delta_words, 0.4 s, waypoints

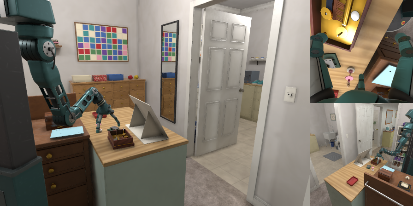R -334 435 1152, -2 100 0, -95 -2 -31, 148, tips 0 -93 147, 80 46 148, -80 46 148. Base. Camera 545, 0 23 97, 100 -1 0

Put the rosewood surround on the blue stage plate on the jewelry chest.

R right 95 down 10 away 5 cw 23 tipright 1t500500500i500500500m500500500 B500500500
